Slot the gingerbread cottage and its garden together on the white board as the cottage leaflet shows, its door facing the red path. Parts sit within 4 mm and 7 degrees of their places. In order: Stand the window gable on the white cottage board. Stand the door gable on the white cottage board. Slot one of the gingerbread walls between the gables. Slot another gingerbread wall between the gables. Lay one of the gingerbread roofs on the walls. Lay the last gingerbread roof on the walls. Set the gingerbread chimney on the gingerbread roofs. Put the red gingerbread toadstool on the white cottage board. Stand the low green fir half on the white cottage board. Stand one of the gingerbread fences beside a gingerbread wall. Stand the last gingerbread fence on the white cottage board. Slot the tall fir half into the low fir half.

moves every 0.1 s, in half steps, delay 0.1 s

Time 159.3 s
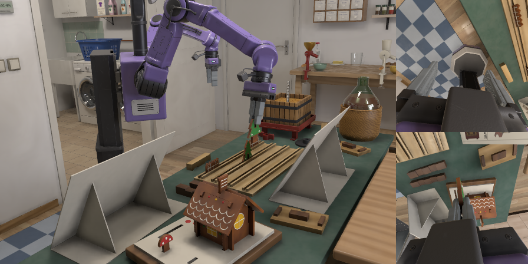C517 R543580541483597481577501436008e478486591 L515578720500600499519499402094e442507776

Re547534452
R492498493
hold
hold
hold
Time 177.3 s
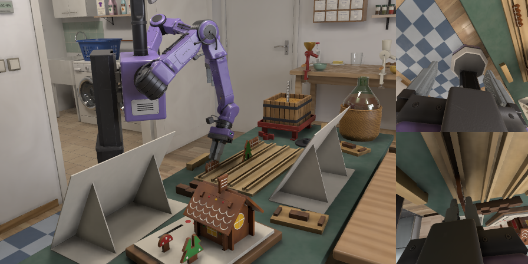C517 R511638610468585457580500440017e500509632 L515578720500600499519499402094e443507776

R492516498500500500500
hold
hold
hold
R498500508500500500492
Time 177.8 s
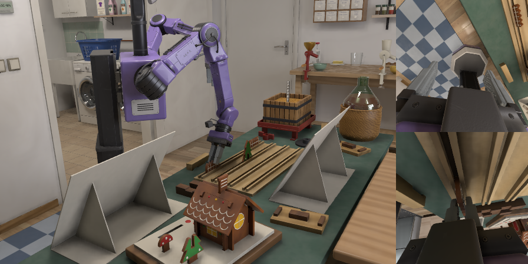C517 R510640609468585457580500440017e501512633 L515578720500600499519499402094e443507776

hold
hold
hold
R498484506
R498466506
R498446506
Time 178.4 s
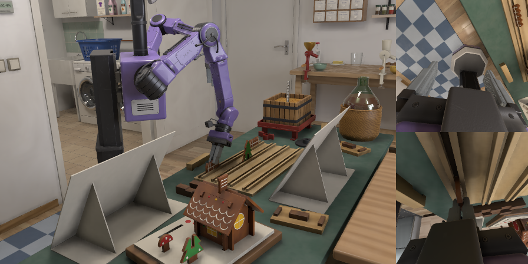C517 R510640609468584457580500440008e501511633 L515578720500600499519499402094e443507776

R498430508
R498408508
R498386508
R498370506
R499362502
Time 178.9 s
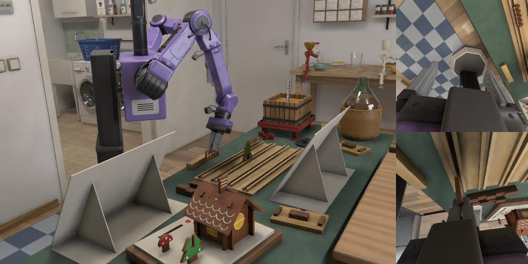C517 R510626609468585457580499440008e491498627 L515578720500600499519499402094e443507776

R505368485
R515382461502502501500
R527428429501504503500
R534476402499504502500
R531518384499504502500
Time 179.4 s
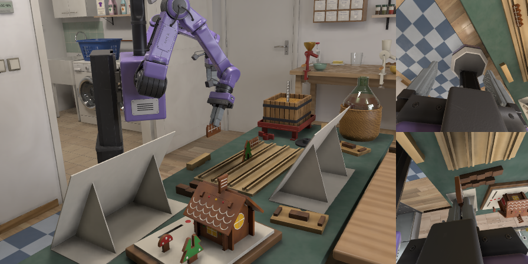C517 R513597602468585458579500439008e473485615 L515578720500600499519499402094e443507776

R525542378498504499500e590532424
R510552377498504499500e589538420
R496554377498504499500
R481554376498504499500
R471552375498504499500
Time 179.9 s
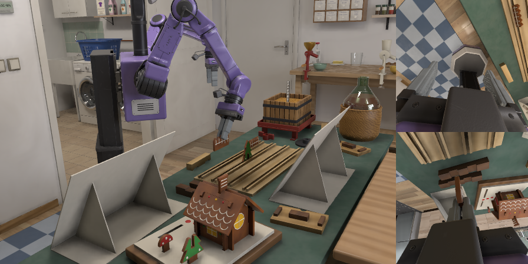C517 R518605576466585460577501436008e482488604 L515578720500600499519499402094e443507776

R464552377498504499500
R460552378498504499500
R458552377
R456550376498504499500
R456550376e548570390
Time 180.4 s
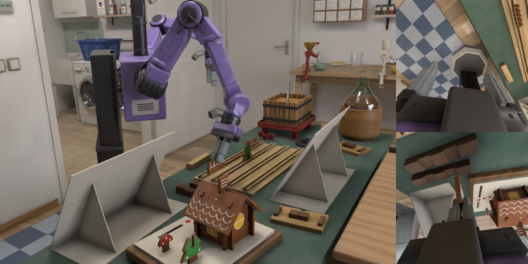C517 R512616549464585461574501433008e490493592 L515578720500600499519499402094e442507776

R456550376498504499500
R457550381
R459546388498502499500
R466536409
R473526434
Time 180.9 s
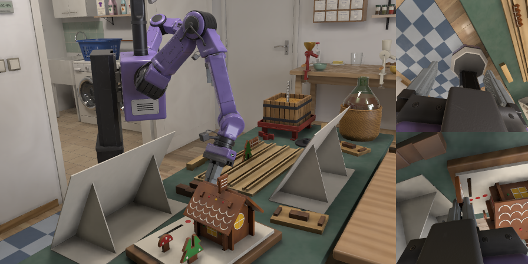C517 R504627523463585463572501431008e495502576 L515578720500600499519499402094e443507776

R483514463496500499500
hold
hold
hold
hold
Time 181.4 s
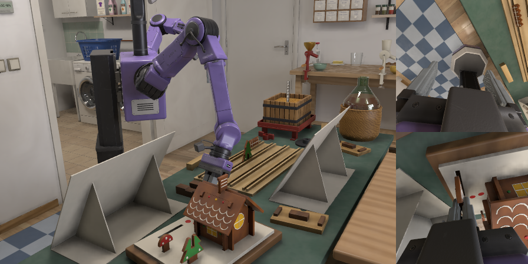C517 R500631514463585462571500430008e496505571 L515578720500600499519499402094e443507776

hold
hold
R497502501
R498502499
hold
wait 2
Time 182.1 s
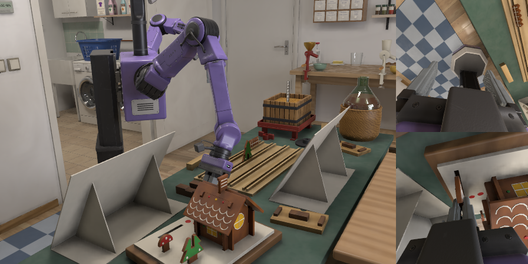C517 R500631513463585462571500430008e496506571 L515578720500600499519499402094e443507776

hold
R497506503
R497510503499498502500
R497510503
R497506503
R496502505500500500500
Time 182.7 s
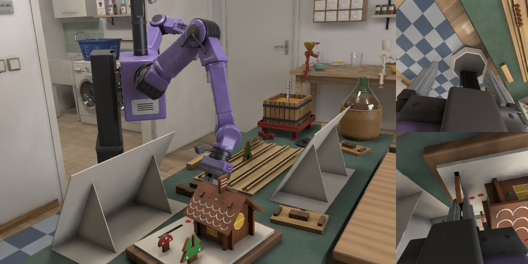C517 R500632513462584462572500430008e497507571 L515578720500600499519499402094e443507776

hold
hold
R499506504
R499512504
R499518504
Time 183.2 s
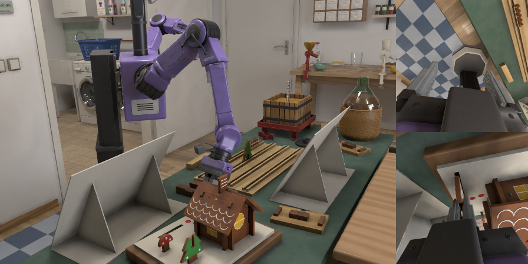C517 R500633513462585462571500430008e497507571 L515578720500600499519499402094e443507776

R497518503
R497516503
R497514503
hold
hold
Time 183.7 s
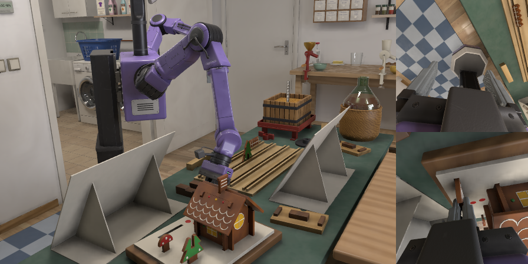C517 R500636513462585462571501430008e500510570 L515578720500600499519499402094e443507776

R498502506
hold
hold
R499502504500498500509
hold
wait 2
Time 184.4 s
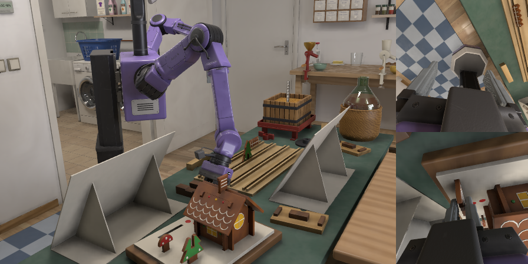C517 R500636513462585462571501430017e500510570 L515578720500600499519499402094e443507776

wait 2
R505484512
R513466523
R526444542e480488485
R537434562503498499500e477480493
R545440588504498495500e480480502
